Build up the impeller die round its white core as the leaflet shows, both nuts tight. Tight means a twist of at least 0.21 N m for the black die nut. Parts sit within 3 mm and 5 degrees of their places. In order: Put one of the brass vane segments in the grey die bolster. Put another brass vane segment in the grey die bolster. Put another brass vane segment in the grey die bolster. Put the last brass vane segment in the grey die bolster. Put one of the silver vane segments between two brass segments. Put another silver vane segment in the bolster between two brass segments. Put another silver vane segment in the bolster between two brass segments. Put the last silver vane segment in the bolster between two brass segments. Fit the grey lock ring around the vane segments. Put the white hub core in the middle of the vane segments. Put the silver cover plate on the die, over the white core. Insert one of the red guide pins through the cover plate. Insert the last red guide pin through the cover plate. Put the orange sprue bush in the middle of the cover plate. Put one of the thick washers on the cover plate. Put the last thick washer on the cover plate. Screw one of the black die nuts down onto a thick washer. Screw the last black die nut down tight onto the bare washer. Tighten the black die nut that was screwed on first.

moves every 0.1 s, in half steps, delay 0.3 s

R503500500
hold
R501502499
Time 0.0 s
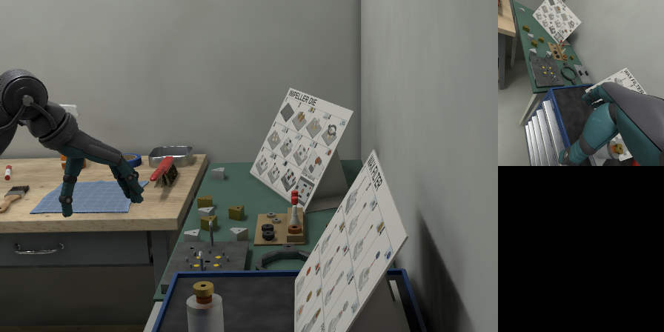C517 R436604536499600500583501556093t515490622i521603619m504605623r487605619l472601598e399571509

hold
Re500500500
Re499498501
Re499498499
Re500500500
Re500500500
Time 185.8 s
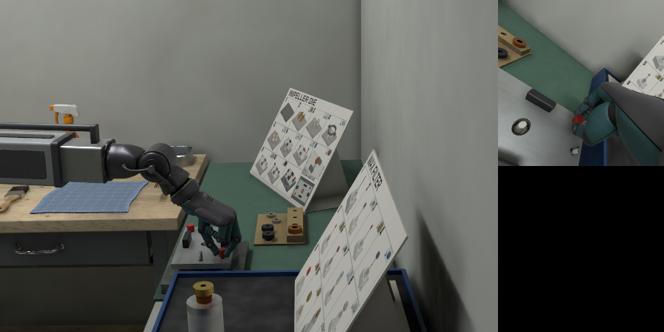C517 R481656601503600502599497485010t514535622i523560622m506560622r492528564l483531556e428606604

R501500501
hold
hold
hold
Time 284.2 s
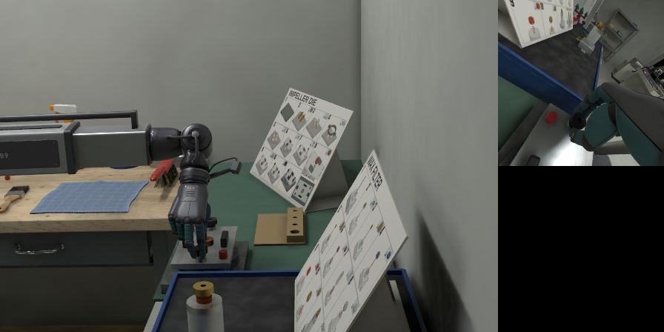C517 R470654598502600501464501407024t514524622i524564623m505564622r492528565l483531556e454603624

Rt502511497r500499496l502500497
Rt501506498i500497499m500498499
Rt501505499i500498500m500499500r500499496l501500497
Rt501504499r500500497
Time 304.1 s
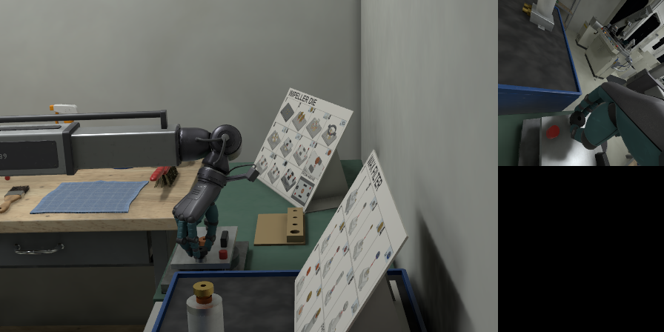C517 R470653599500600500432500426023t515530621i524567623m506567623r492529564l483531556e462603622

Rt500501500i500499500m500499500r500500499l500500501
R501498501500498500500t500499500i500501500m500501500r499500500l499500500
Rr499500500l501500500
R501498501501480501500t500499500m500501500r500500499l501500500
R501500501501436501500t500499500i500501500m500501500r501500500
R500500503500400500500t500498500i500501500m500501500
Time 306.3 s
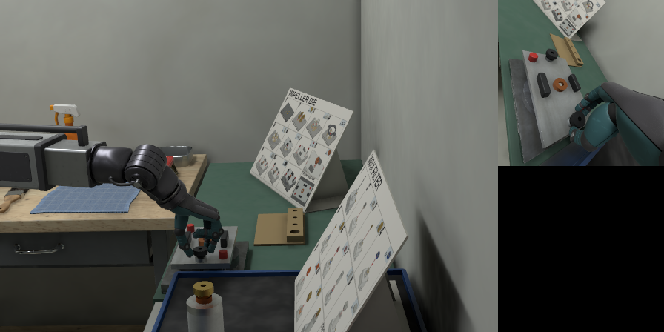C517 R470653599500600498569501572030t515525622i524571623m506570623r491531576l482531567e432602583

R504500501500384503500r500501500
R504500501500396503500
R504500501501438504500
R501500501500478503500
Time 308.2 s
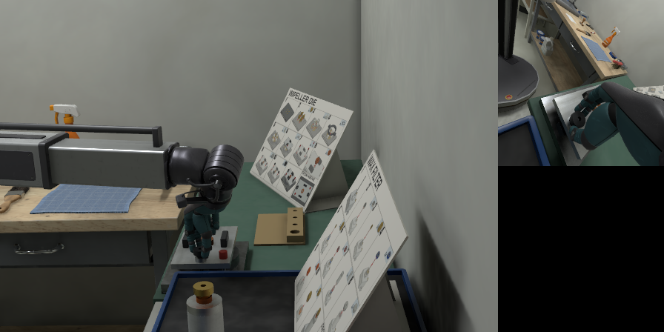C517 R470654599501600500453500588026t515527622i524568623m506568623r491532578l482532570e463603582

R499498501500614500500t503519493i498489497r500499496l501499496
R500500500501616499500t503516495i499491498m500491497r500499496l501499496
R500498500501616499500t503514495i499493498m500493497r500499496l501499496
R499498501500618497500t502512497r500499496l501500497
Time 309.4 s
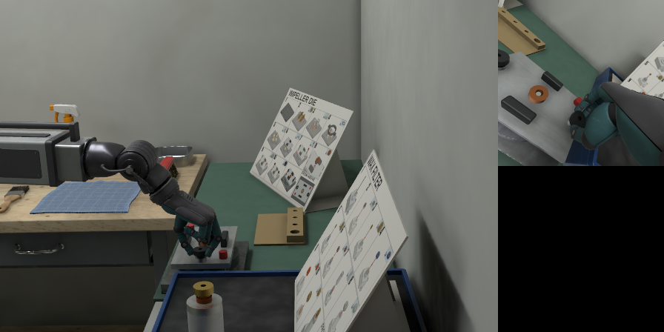C517 R470654599499600501597502476023t515529621i524567623m506567623r492529565l483531556e418603605

R503498503497616500500t502511497i499493499m500493498
R503498503499618501500t502511497m500494498
R504498501499616501500t502509497
R504500501499616501500t502508498i499494499m500495499
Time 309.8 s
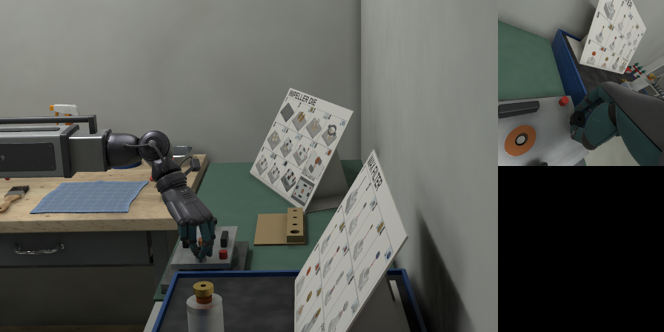C517 R470654599501600501545501411023t515529622i524567623m506567623r492529564l483531556e429603621

R504500501500616503500t502508498i499495499
R504498501500614503500t502507498m501496499
R504498501500578503500i499496499
R501498501500532503500t502506498m500497498l501500501
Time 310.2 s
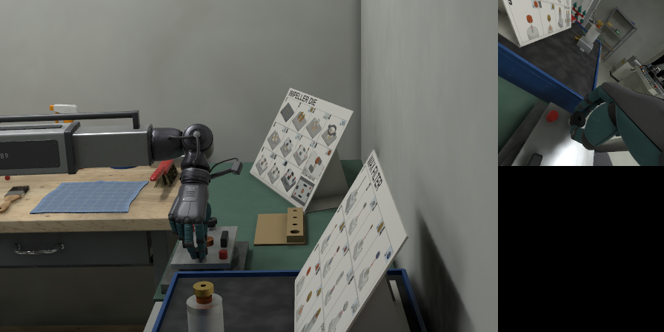C517 R470654599502600500461501408023t515528622i524567623m506567623r492529564l483531556e452603625

Rt502505499m500496498r500501499l501500502
R501500501t502507498m500495498
Rt502508498i499495499
Rt501503499i500498499m500498499r500500499l500500501
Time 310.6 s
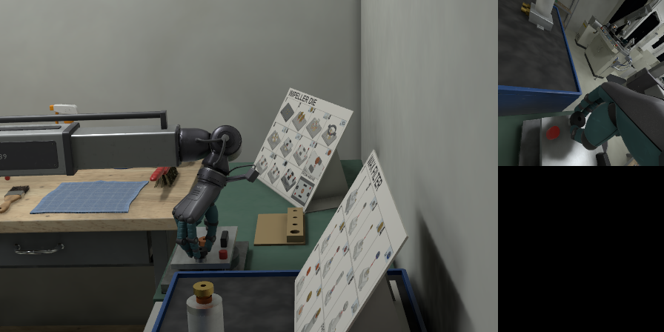C517 R470654599501600500431500427024t515528622i524567623m506567623r492529564l483531556e462603622

R503498503500498500500t500499500i500501500m500501500r500499500l500500499
R503498503500496500500
R501500501501494501500t500499500i500501500m500501500
R501500501501460501500t500498500
R501500501499414501500t500498500i500501500m500501500
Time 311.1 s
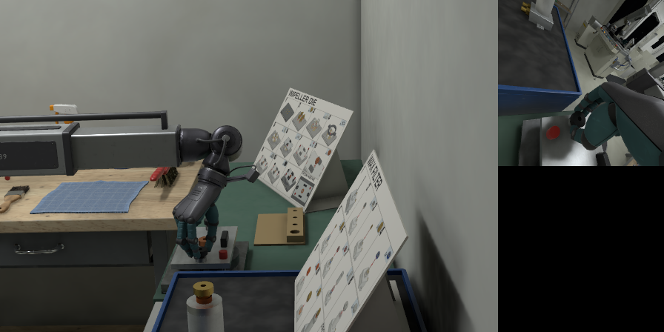C517 R470654599500600500432500426026t515528621i524568623m506569623r492529565l483531556e462603622

R499500504497390500500
R497498503499384499500
R499498501499382499500
R500498500499384499500
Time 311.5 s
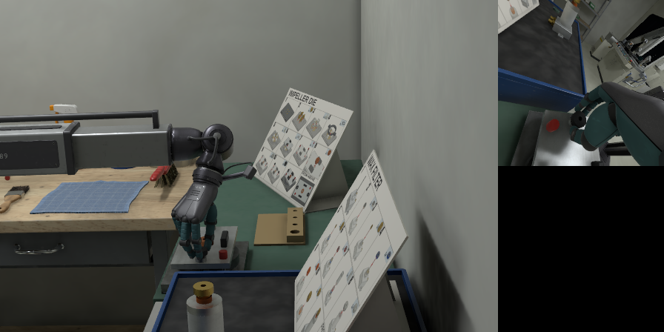C517 R470654599499600500469500405029t515526621i524569623m506570623r492528565l483531556e449603626

R500500500499384499500
R499500501500384497500r500500501l500500502
R499500499500386497500t500499500i500501500r500500503
R500498497500388497500l500499506
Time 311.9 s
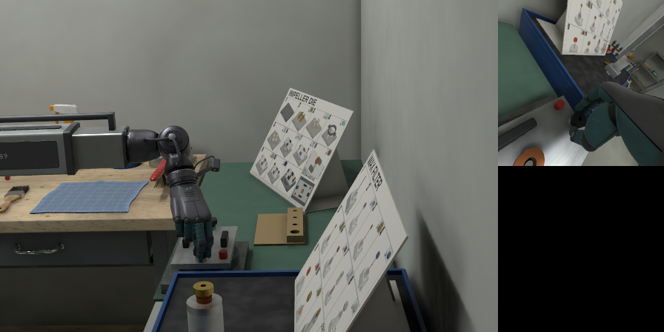C517 R470654599498600500553501415029t515526621i524570623m506570623r492528565l483531556e427603619

R500498497500390497500r500500503
R501498496501390499500r499501503l500500505
R503500497501388499500r499500503l500502508
R504500499501384499500r500501503
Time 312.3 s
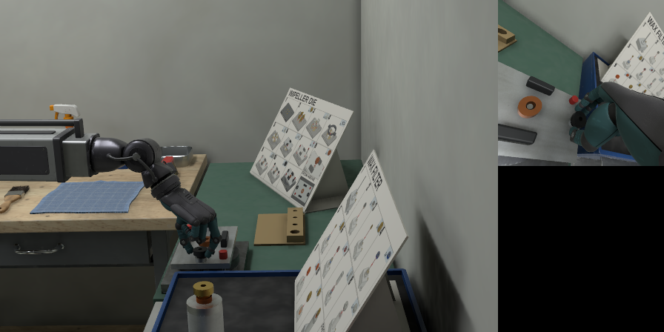C517 R470654599498600499599501485030t515525621i524571623m506570623r492528568l483531560e418603602

R503500500503384500500r500501503
R503500500503384500500i499500500r500501503l500500504
R503500500501384501500r499501503l500501502
R504500499500384503500l500501502
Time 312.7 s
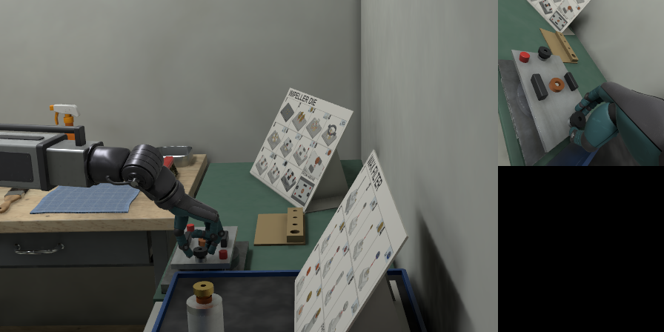C517 R470654599500600498576501564031t515525621i524571623m506570623r492529574l482532567e430603585

R504500501501384504500r500501501l500501502
R504500501501384504500
R504500501500414503500
R501498501500462503500
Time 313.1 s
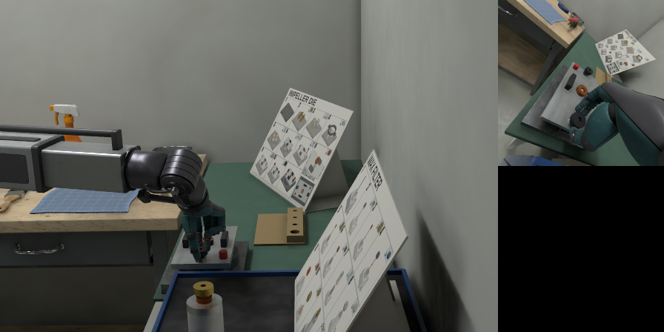C517 R470654599502600499510501599031t515525621i523571623m506570623r491531577l482532569e447603579

R500500503500490503500
R501500501
Rt500499501
Rt500503501i500496500m500496500
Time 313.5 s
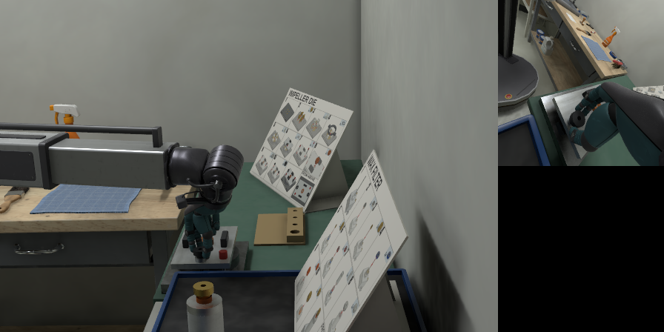C517 R470654599501600501452500588031t515525621i523571623m506570623r492531578l482532570e463603582

R500500500500502500500t500502500i500497500m500498500
R500500500500504500500t501512497i500494499m500494498r500500498l501500499
R501500501499504501500t502523492i499488498m499489496r500499496l501499496
R501500501499532501500t502521492l502499496
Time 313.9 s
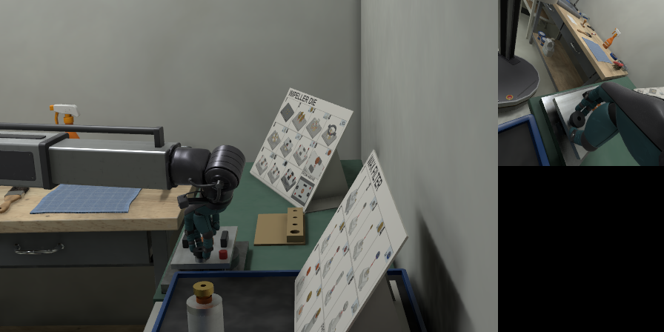C517 R470654599500600501451500587028t515526622i523569623m506568623r492531578l482532570e463603582

R499500501500578500500i499488497m500489496r500499496l502499496
R499500501500606500500t503518494m500490497r500499496l502500496
R499500501500616500500t503516495i498491498m500492498r500499496l501499496
R499500501501616499500t504514496m500493498r500499496l501499496
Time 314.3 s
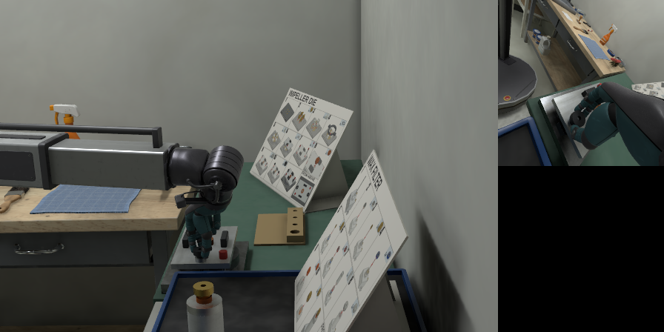C517 R471654598500600500469500595022t514530621i524567623m505566622r492530575l483531566e457603579

R499498501500616497500t504513496i498493499m500494498r500499496l500499496
R499500501499618499500t504511497i499494499m500495498r500499496
R497500503500616497500t503509498i499495499m500496499r500499496l500500498
R499498504500614497500t502508498m500497499r500499496l500501498
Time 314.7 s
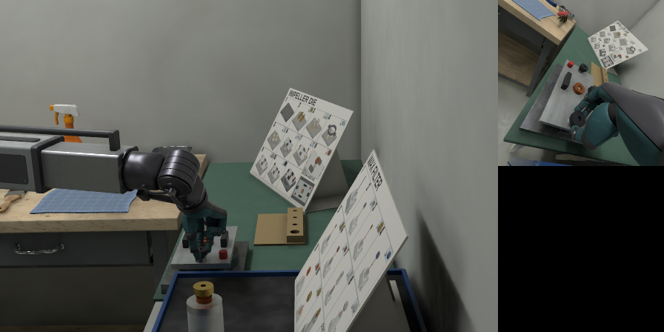C517 R470654598499600500552500586022t514529622i524567623m506566623r492529570l484530561e434603582

R500498506499612499500t501506498i499496499r500500497
R500500506499610499500t501505498m500497499l501501501
R501500507499610499500t502505499r499501499l501500503
R503498506499610499500t502508498i499494499m500495498l500500502
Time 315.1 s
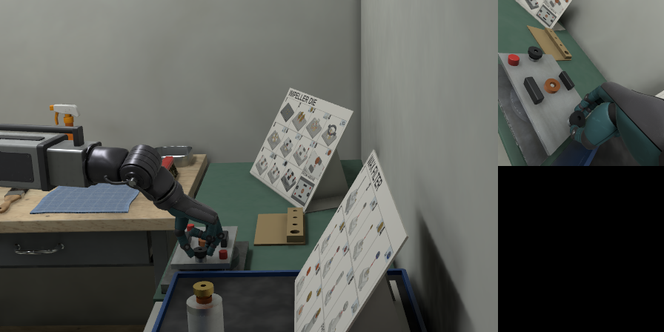C517 R470654598498600501599501515023t515529622i524568623m506567623r492528566l483531557e419603598

R503498506497614500500t503512497i499492499m500493498r500501498l500500501
R504500504497616500500t503512496l500500499
R504500504497616500500r500500497
R503500503499616501500t502509497i499494498m500494498
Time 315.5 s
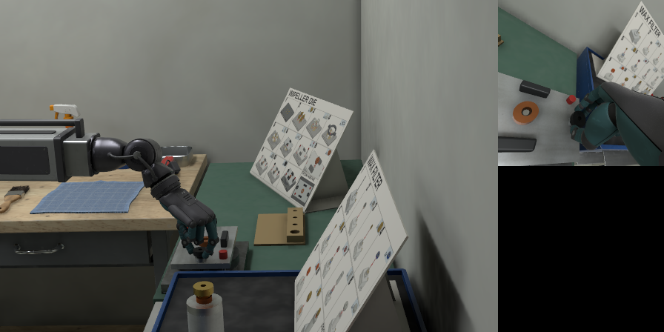C517 R470654599500600502578502437023t515529622i524567623m506567623r492529566l483531558e423603616

R504500501499616501500t502507498i499495499m501495499l501500500
R504500501500618503500t502506499i499496499m501496499
R504500501500616503500t502509498i499495499m500495498
R504500501500594503500
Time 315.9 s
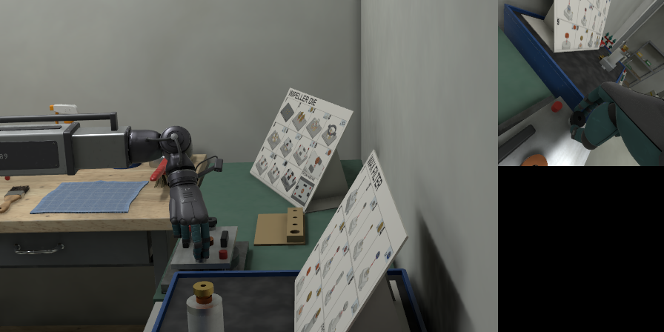C517 R470654599502600501501501400023t515529621i524567623m506567623r492529564l483531557e444603625

R504500501500548503500t503508498
R501498501500514503500
hold
hold
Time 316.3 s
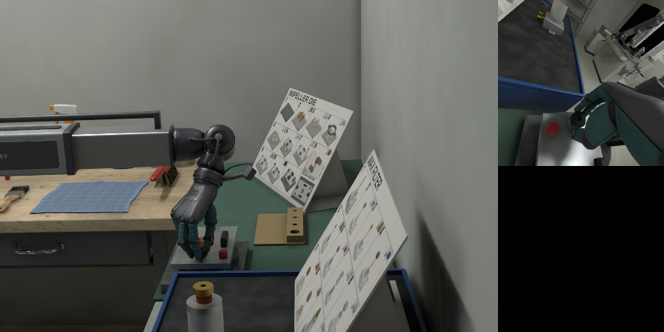C517 R470654599502600499433501426023t514529622i524567623m506567623r492529564l483531557e461603622

R503500503501498501500t501505498i499497499m500497499
Rt500501500i500499500m500499500r500500499l501500500
R501500501501498501500t500499500i500501500m500501500r500500499l499500500
R501500501500488503500t500499500r499500500l500500501
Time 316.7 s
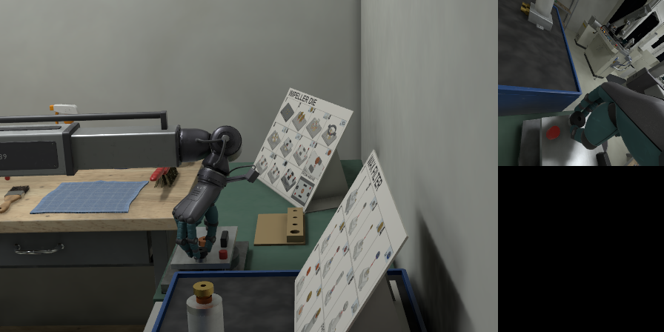C517 R470654599501600499432500427023t515529622i524567623m506567623r492529564l483531557e462603622

R501500501499448501500t500499500m500501500r499500500l500500501
R501500501500406500500t500498500i500501500m500501500r500500501l501500500
R500500503500388500500i500501500m500501500r501500500
R500498503499384499500m500501499
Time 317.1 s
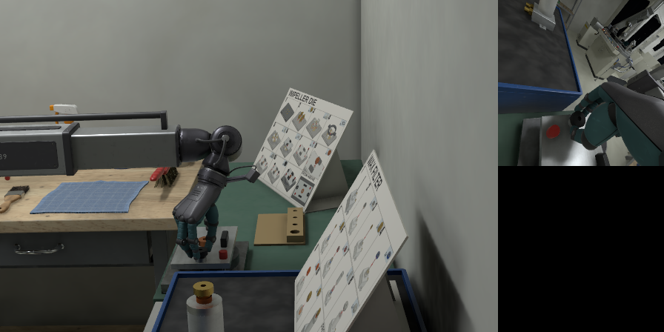C517 R470654599499600500439500421027t515527622i524569623m506569623r492529564l482531557e458603624

R499498501499382499500
R499500501499380499500
R499500501499380499500t500499500r499500500l500500501
R499500499500382497500m500500501r499500503l500500502
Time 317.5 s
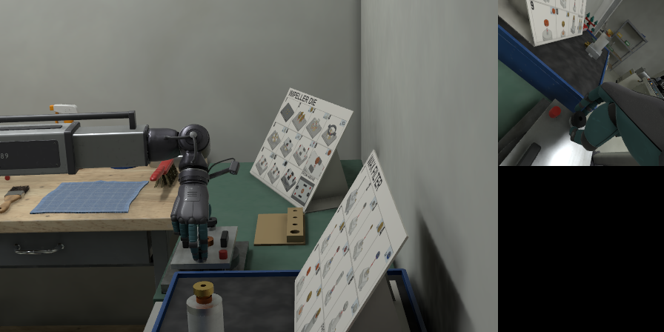C517 R470654599498600500518501402029t515526622i524570623m506571623r493529565l483531557e435603624

R499498499500388497500
R500498497500392497500r500500503l501499506
R501500496500392497500r500500503l500501506
R501500496501392499500r500500503l500501505
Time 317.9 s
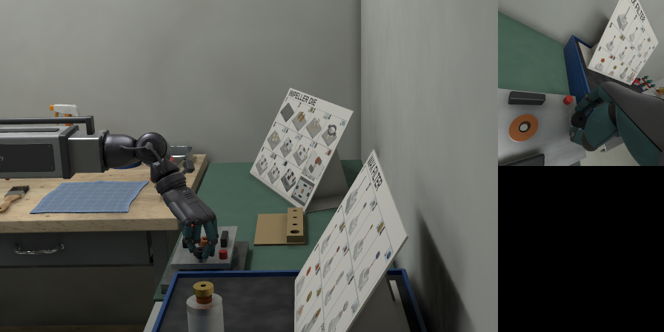C517 R470654599498600499588502452030t515525622i524570623m506571623r492529567l483531558e420603610

R503498497503422497500r500501503
R503498500503466497500r500501503l500500505
R501500501r499501503l500500505
Rr499501503l500500504
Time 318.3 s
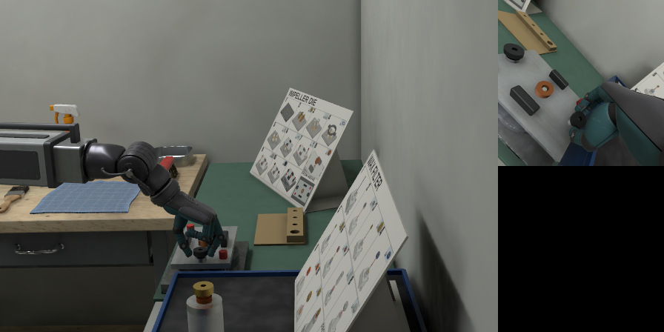C517 R470654599500600498596501528030t515525622i524570623m506571623r492529571l482531563e421603593

Ri500499500m500499500r499501504l500502504
Rt500504500i500496500m500495500
Rt500505500i500495500m500494500r500501501l500501502
Ri500495500m500494500
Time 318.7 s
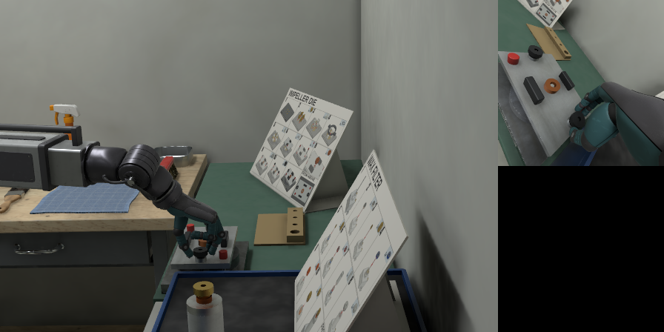C517 R470654599501600499593500536030t515525622i524570623m506571623r491530576l482531568e421603592

Ri499498500m500498499
Rt502515495i498493498m500493496r500499497l501500498
Rt503526489i498487496m500487494r500499496l502499496
Rt504530486i498484495m500484493r500499496
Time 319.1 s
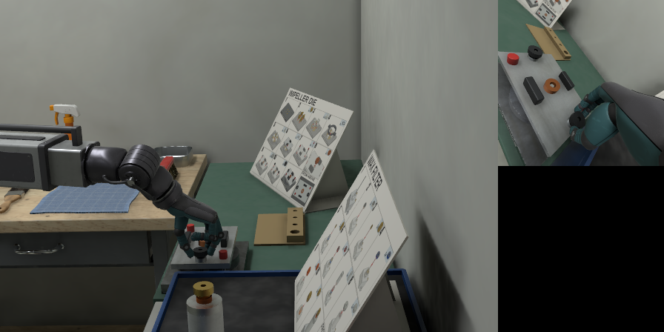C517 R470654599501600499594499535025t515527622i524567623m506566624r491532578l482532570e421603592

Rt503529487r500499496l502499496
R501500501500504500500t503529487i497484495r500499496l501499496
R501500501500512500500r500499496l501499496
R501500501501522501500i497484496m499484494r500499496l501500496
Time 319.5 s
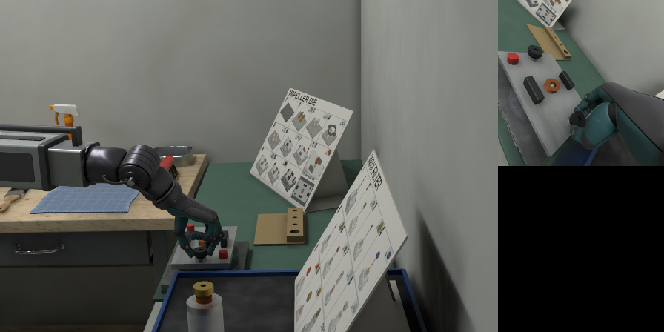C517 R470654599501600499594500535022t515529621i524566623m506566623r491531575l483531567e421603592

R501500501501532501500r500499496l501500497
R501500501500536500500t505529487r500499496l501500497
R503500503500538500500m498483493r500499496l500500498
R503500503500538500500
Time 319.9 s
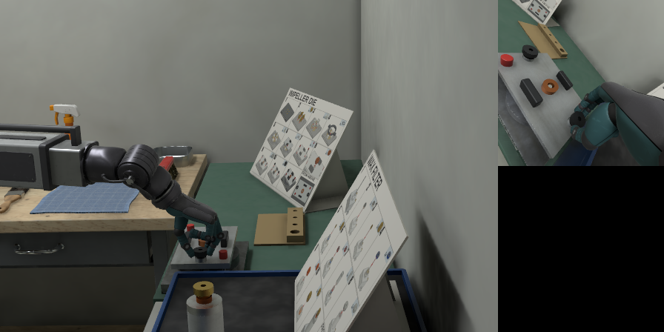C517 R470654599500600500597500524021t514529621i524566623m507566623r492529570l484530561e420603595

R501500501500538500500m499484493r500500496l500501499
R501500501500538500500
R501500501500538500500
R503500503500538500500
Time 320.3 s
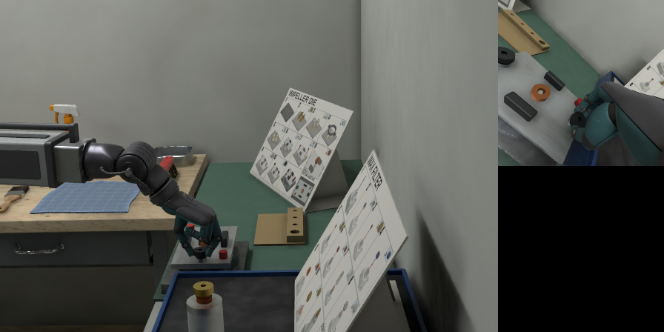C517 R470654599500600500600500495021t514529622i524565623m505565623r492528567l483530558e418603602

R501500501500538500500r500501497
R500500503500538500500
R501500504500538500500
R503500503501540501500
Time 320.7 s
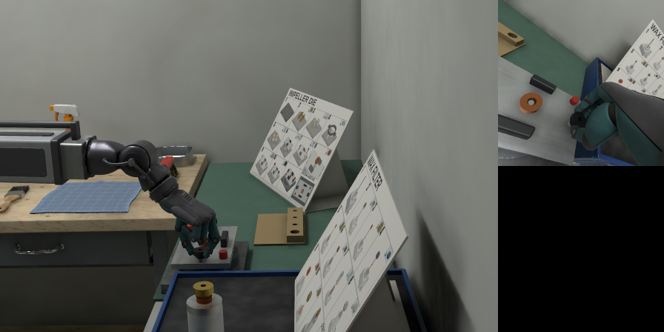C517 R470654599500600500594500466021t514529622i523565623m505565623r492528565l483531557e418603608

R501500501501540501500
R501500504500538500500
R501500504500538500500
R503500503500538503500
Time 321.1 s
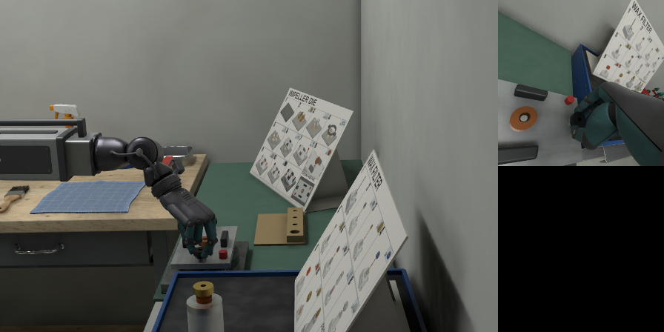C517 R470654599501600501580500440021t514529621i524565623m505565623r492529564l483531556e421603614

R501500501500538503500
R500500503500538500500
R500500503500538500500
R501500501501540501500
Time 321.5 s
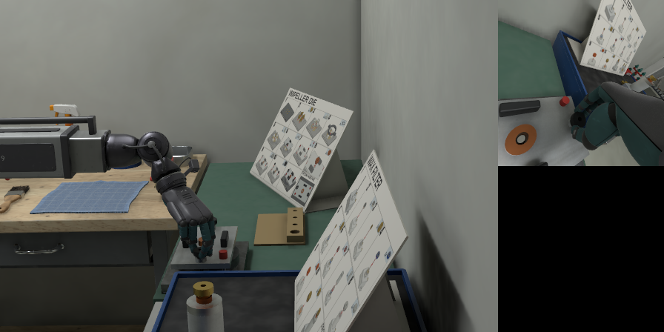C517 R470654599501600501560500420021t513529621i524565623m505566623r492529564l483531556e427603620

R503500503501540501500
R501500504500538503500
R500500503501538501500t508529487i498484495
R500500503500530500500
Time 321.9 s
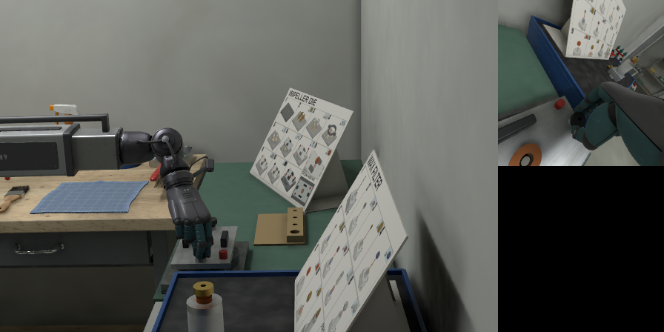C517 R470654599501600501533500406021t512530621i524565623m505566623r492529564l483531556e433603623

R500500503500520500500
R501500501501514501500
R501500501501514501500
R500500503501514501500t509529487
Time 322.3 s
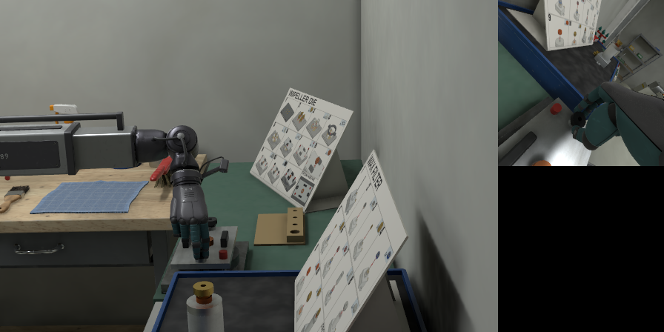C517 R470654599501600500509500400021t512530621i525565623m505566623r492529564l483531556e439603625

R503500503500512500500
R503500503500520500500
R503500503500530500500
R503500503501530501500
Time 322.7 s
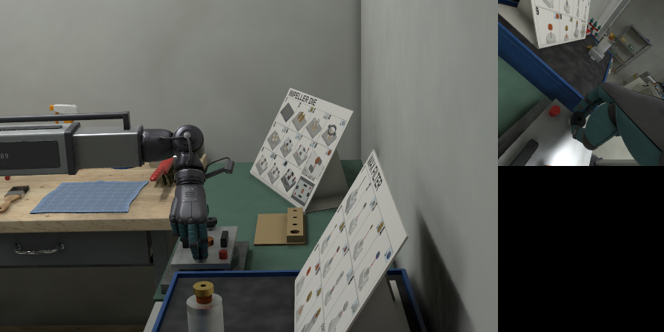C517 R470654599501600500499500400021t513530621i525565623m505566623r492529564l483531556e442603626

R503500503501520501500
R503500503500514500500
R501500501500514500500
R501500501501514501500
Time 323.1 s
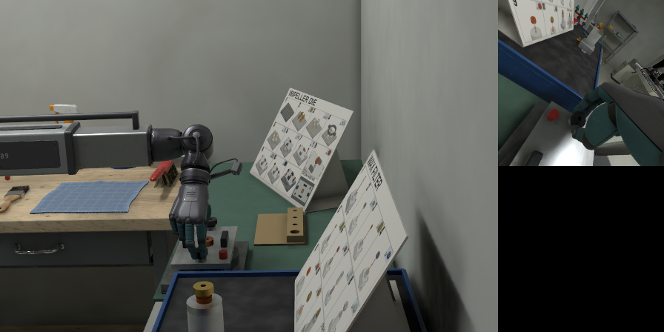C517 R470654599501600500480500402021t513530621i525565623m505566623r492529564l483531556e448603626

R503500503501514501500
R503500503500514500500t510529487i496483495
R501500501500512500500
R501500501500512500500
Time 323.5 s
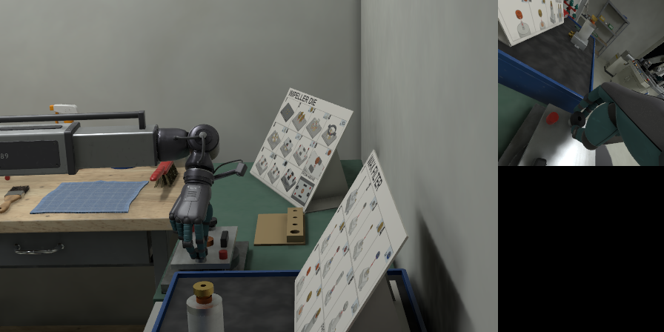C517 R470654599500600500470500404020t513530621i525565623m506566623r492529564l483531556e451603626

R501500501500514500500
R501500501500514500500
R501500501500514500500
R501500501500514500500
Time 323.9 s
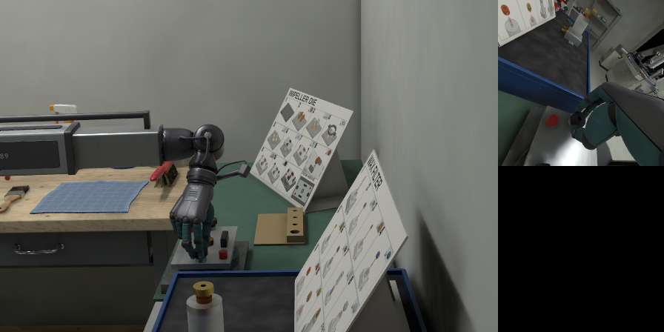C517 R470654599501600499462500408021t515530621i524566623m505566623r492529564l483531556e453603625

R501500501503514500500
R501500501503514500500
R501500501500514500500
R501500504500514500500
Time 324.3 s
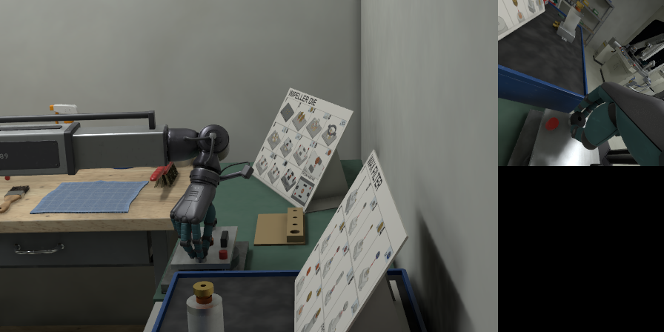C517 R470654599501600499453500412021t515530621i524565623m505566623r492529564l483531556e456603624

R501500504500514500500
R501500501500514500500
R501500501500514500500
R500500503500514500500
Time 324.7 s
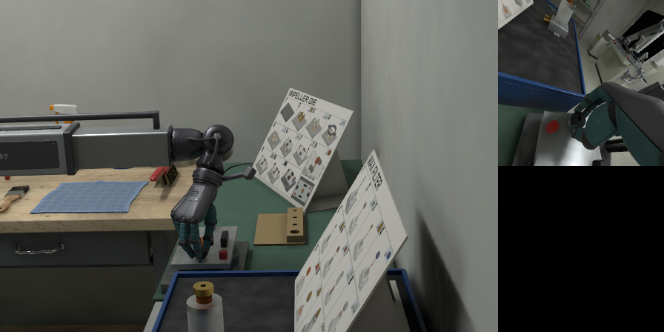C517 R470654599501600500445500416021t515530621i524566623m505566623r492529564l483531556e458603624

R500500503500514500500
R501500501500514500500
R501500501500514500500
R500500503501510501500
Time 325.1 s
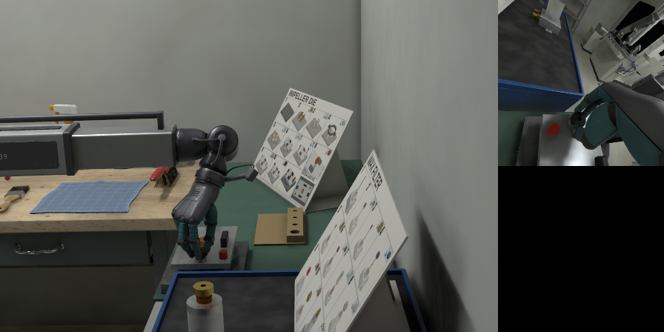C517 R470654599501600499437500422021t515530621i524565623m505566623r492529564l483531556e460603623

hold
R500500503500502500500
hold
Rt507526489i498485496m500485494
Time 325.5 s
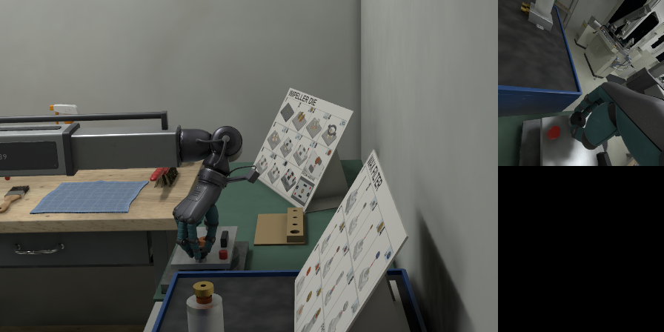C517 R470654599500600499431500428021t515530621i524565623m505566623r492529564l483531556e462603622

Rt503512496i499493499m500493498r500500499l500500501
Rt500499500i499500500m499500500r500500499l500500499
Ri499501500m500501500r499500500l501500500
Rr499500500l501500500
Rt501500500i500500499m500501500r500500501l500500501
Rt501499500i500501500m500502500r501500500
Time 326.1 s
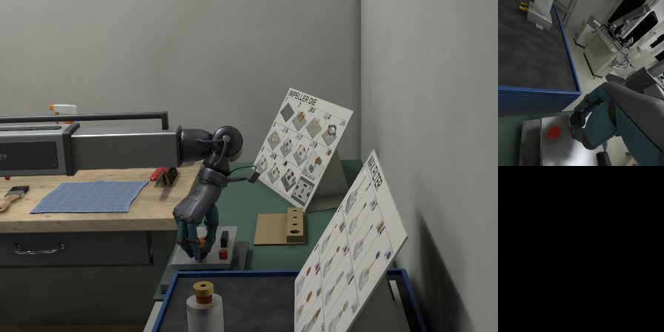C517 R470654599500600499431500428024t514528622i524567623m505567623r492529564l483531556e462603622

Rt501494500i500505500m500505500r500500502l500500502
Rt500493500i499507500m500505500r499501505l500500504
Rt500496500r499501505l500500509
Ri500501500m501501500l500501510
Rr500501503l500501506
